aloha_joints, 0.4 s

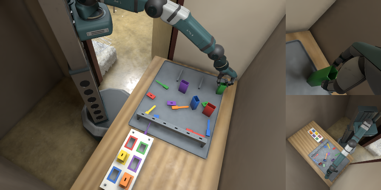R joints 40 84 40 18 -14, 651 -495 83, -7 -13 -99, 87 -49 0, 19, tips 15 22 125, 15 69 126, 6 43 74. Torso joints 780. Base. Camera 6 -902 828, 20 55 -81, 94 -35 0
[0.706, 1.474, 0.692, 0.313, -0.248, 0.20, 0.015, 0.022, 0.125, 0.015, 0.069, 0.126, 0.006, 0.043, 0.074, 0.780, 0.000, 0.000, 0.000]

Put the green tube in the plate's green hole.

[0.726, 1.462, 0.728, 0.288, 0.125, 0.04, 0.015, 0.026, 0.124, 0.015, 0.065, 0.125, 0.007, 0.043, 0.071, 0.780, 0.000, 0.000, 0.000]
